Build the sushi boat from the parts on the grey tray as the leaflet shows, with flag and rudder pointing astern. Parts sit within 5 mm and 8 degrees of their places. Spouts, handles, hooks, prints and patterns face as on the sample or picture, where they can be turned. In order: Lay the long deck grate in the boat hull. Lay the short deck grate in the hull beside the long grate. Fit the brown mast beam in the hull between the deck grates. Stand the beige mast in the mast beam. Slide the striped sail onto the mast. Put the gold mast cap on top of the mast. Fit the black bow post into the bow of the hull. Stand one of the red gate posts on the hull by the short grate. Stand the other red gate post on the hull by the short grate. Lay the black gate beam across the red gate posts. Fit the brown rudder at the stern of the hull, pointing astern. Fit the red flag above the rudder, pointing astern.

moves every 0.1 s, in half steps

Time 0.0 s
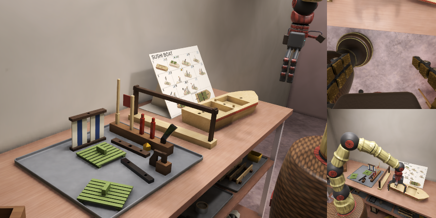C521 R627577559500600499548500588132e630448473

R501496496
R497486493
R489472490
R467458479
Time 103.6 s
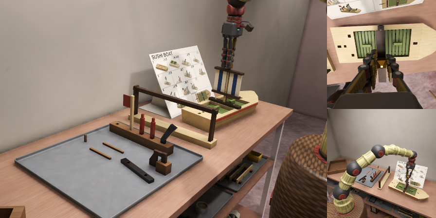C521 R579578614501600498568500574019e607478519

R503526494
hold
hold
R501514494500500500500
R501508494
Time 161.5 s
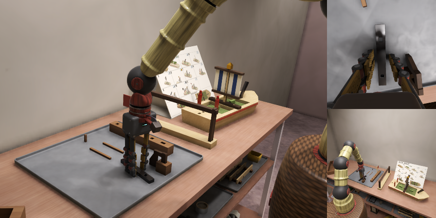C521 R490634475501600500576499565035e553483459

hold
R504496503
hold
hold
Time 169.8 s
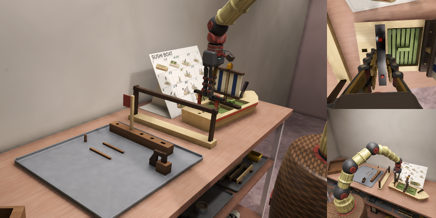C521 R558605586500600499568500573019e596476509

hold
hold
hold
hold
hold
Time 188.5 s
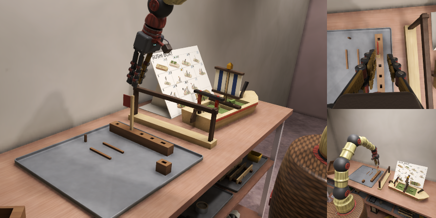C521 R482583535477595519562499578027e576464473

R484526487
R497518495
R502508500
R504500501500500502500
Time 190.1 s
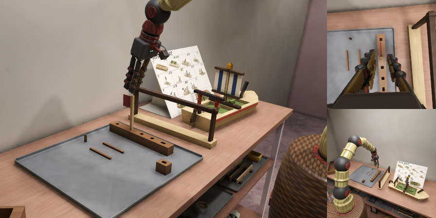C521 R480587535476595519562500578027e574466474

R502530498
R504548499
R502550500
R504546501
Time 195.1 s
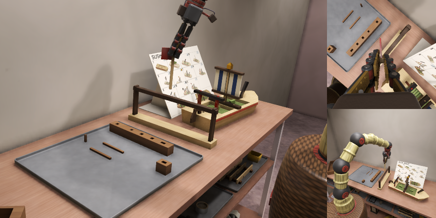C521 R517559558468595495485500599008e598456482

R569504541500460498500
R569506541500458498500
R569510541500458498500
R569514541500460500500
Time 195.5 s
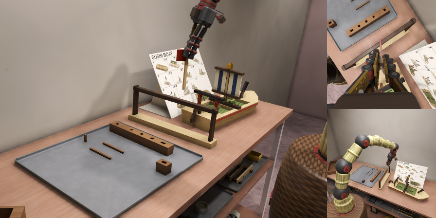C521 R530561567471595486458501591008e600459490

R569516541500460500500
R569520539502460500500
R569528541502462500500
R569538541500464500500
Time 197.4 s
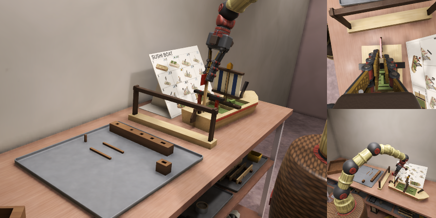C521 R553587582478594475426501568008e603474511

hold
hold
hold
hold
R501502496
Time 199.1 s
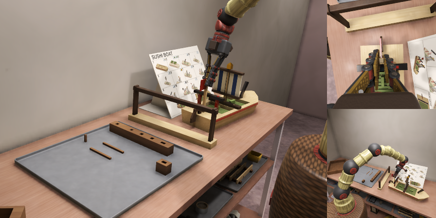C521 R553592582478595475426501568008e602477512

R503504494
hold
hold
R501508494
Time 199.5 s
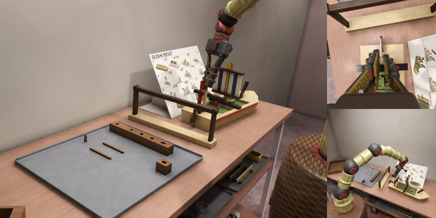C521 R553593582478594476426501568008e602477512

R501516494
R501522496
R501520496500502500500
R503518494
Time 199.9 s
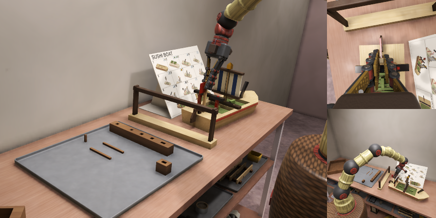C521 R553595582479595475426501568008e602478513

R503514494
R503508494498500500500
R501508494
R501508494
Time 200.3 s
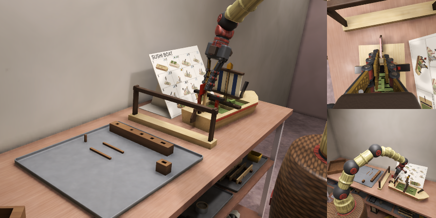C521 R553597582478594476427501568008e602479514

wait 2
R501504494
R501500494
R501498494500500500500
R501496494
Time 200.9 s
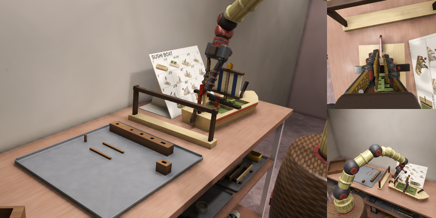C521 R553597582478594475427501568008e602478514

hold
hold
R501496496500500500500
R501496496500500500515
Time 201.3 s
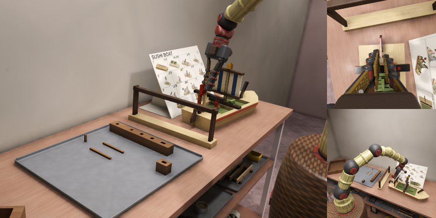C521 R553597582478595476427501568008e602478513

hold
hold
hold
hold
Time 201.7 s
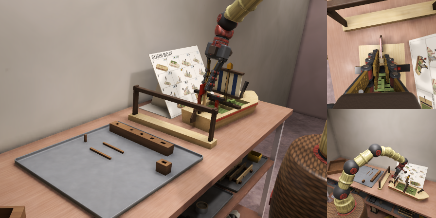C521 R553597582478595476427501568013e602478513

hold
hold
hold
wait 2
R500476498
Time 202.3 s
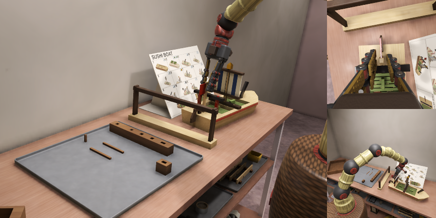C521 R553597582478595476427501568024e602478513

R502454498
R502424498
R507412495
R518408501
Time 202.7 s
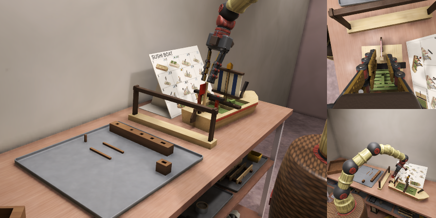C521 R554585582478595476427500568024e603473510

R534420505500502498512
R543438509503506496500
R545450509505508495524
R545460507505510495500
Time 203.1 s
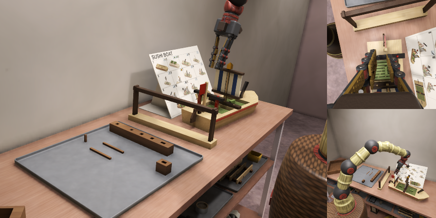C521 R561572584479595479429500571024e608467505

R545462509505510493535
R547466509507510493500
R549468509507512491535
R551470508507512493500
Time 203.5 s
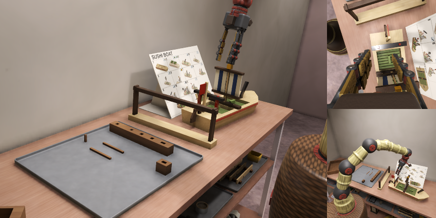C521 R570566586482597484435500576054e612463502

R553470510507512491530
R553472510505512491500
R553472510505512491525
R551472510505512493500
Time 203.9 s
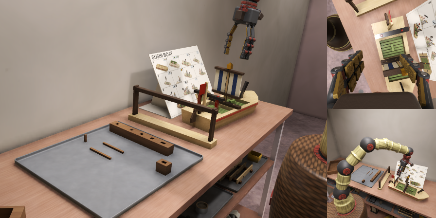C521 R581561589486599490442501581090e615460499

R553472510507512491519
R555474510507512491500
R555476510505512491521
R553478510505512491500
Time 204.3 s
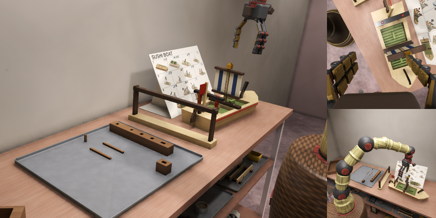C521 R591556591491599495449500586115e619458496

R555478512505512491517
R557480511505512491500
R559484511503512490500
R565490512503510492500
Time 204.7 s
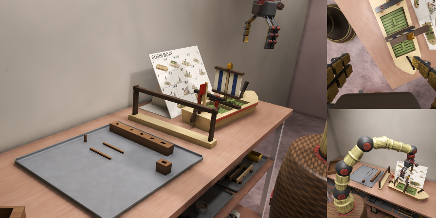C521 R601553594496600498455500589132e621457495

R567500512503506494500
R557512511503504496500
R540524506
R520524501
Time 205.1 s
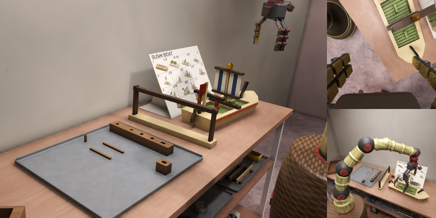C521 R614555597499600500459500591132e625458496

R508518499
R503508496
hold
R501496496
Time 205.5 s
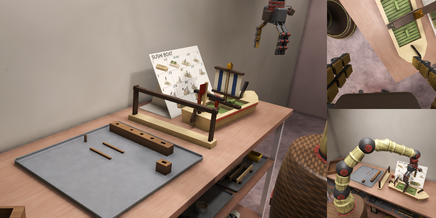C521 R615558597500600500459500591132e625458497

hold
hold
hold
hold
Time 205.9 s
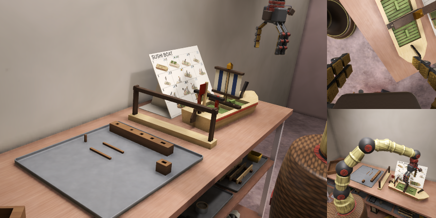C521 R615558597500600500459500591132e625458497

hold
hold
hold
hold
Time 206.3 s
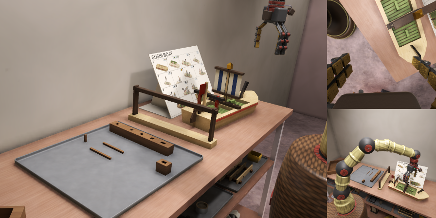C521 R615558597500600500459500591132e625458497

done
